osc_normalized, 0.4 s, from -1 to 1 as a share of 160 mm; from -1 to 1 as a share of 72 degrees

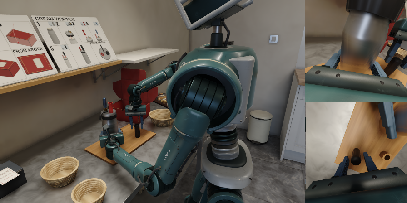R 419 -221 79, -3 6 -100, 95 32 -1, 44. L 527 -123 82, 52 -85 -10, -85 -52 1, 77. Base. Camera 25 696 598, 29 -89 -35, -95 -30 -3

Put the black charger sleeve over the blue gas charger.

[0.001, -0.002, 0.002, -0.028, -0.015, 0.001, 0.19, 0.000, 0.000, 0.000, 0.000, 0.000, 0.000, -0.16, 0.000, 0.000, 0.000]
